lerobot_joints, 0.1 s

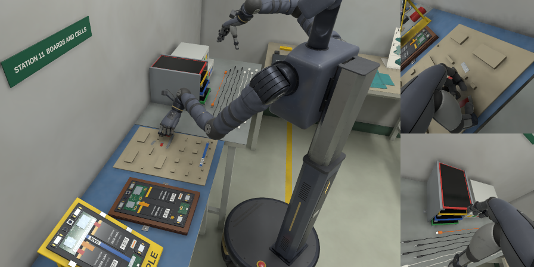R joints 109 27 -85 110 -106 93 -98, 504 -38 428, 0 0 -100, 100 0 0, 96, tips 15 -12 123, 21 106 124, 4 106 125, -13 107 122, -28 104 102. L joints 31 8 -20 65 -20 -106 119, 563 302 13, 13 5 -99, 31 -95 -1, 13, tips 17 -27 106, 17 -67 108, 6 -44 74, -10 -40 66, -21 -39 60. Torso joints 738. Base. Camera -428 1020 957, 57 -55 -61, -67 -74 5
{"right_j1.pos": 109.1, "right_j2.pos": 27.0, "right_j3.pos": -84.6, "right_j4.pos": 110.2, "right_j5.pos": -106.0, "right_j6.pos": 92.8, "right_j7.pos": -98.0, "right_grip.pos": 100, "right_thumb_x.pos": 14.9, "right_thumb_y.pos": -12.0, "right_thumb_z.pos": 123.1, "right_index_x.pos": 21.1, "right_index_y.pos": 105.6, "right_index_z.pos": 124.2, "right_middle_x.pos": 3.9, "right_middle_y.pos": 106.3, "right_middle_z.pos": 125.3, "right_ring_x.pos": -12.6, "right_ring_y.pos": 106.7, "right_ring_z.pos": 121.6, "right_little_x.pos": -28.2, "right_little_y.pos": 104.4, "right_little_z.pos": 102.2, "left_j1.pos": 31.0, "left_j2.pos": 7.7, "left_j3.pos": -20.4, "left_j4.pos": 65.5, "left_j5.pos": -19.8, "left_j6.pos": -106.3, "left_j7.pos": 119.3, "left_grip.pos": 14, "left_thumb_x.pos": 17.1, "left_thumb_y.pos": -27.1, "left_thumb_z.pos": 106.0, "left_index_x.pos": 17.5, "left_index_y.pos": -66.8, "left_index_z.pos": 107.9, "left_middle_x.pos": 6.4, "left_middle_y.pos": -43.5, "left_middle_z.pos": 74.0, "left_ring_x.pos": -9.7, "left_ring_y.pos": -40.2, "left_ring_z.pos": 66.1, "left_little_x.pos": -21.4, "left_little_y.pos": -39.3, "left_little_z.pos": 59.5, "t1.pos": 737.6, "forward.pos": 0.0, "left.pos": 0.0, "turn_left.pos": 0.0}

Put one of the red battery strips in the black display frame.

{"right_j1.pos": 109.1, "right_j2.pos": 27.0, "right_j3.pos": -84.6, "right_j4.pos": 110.2, "right_j5.pos": -106.0, "right_j6.pos": 92.8, "right_j7.pos": -98.0, "right_grip.pos": 100, "right_thumb_x.pos": 14.9, "right_thumb_y.pos": -12.0, "right_thumb_z.pos": 123.1, "right_index_x.pos": 21.1, "right_index_y.pos": 105.6, "right_index_z.pos": 124.3, "right_middle_x.pos": 3.9, "right_middle_y.pos": 106.3, "right_middle_z.pos": 125.3, "right_ring_x.pos": -12.6, "right_ring_y.pos": 106.7, "right_ring_z.pos": 121.6, "right_little_x.pos": -28.2, "right_little_y.pos": 104.3, "right_little_z.pos": 102.2, "left_j1.pos": 30.7, "left_j2.pos": 7.3, "left_j3.pos": -20.4, "left_j4.pos": 63.7, "left_j5.pos": -20.0, "left_j6.pos": -104.6, "left_j7.pos": 120.1, "left_grip.pos": 14, "left_thumb_x.pos": 17.2, "left_thumb_y.pos": -26.1, "left_thumb_z.pos": 105.9, "left_index_x.pos": 17.5, "left_index_y.pos": -66.9, "left_index_z.pos": 108.0, "left_middle_x.pos": 5.9, "left_middle_y.pos": -43.6, "left_middle_z.pos": 74.3, "left_ring_x.pos": -10.0, "left_ring_y.pos": -40.5, "left_ring_z.pos": 65.5, "left_little_x.pos": -20.8, "left_little_y.pos": -39.0, "left_little_z.pos": 59.0, "t1.pos": 737.6, "forward.pos": 0.0, "left.pos": 0.0, "turn_left.pos": 0.0}
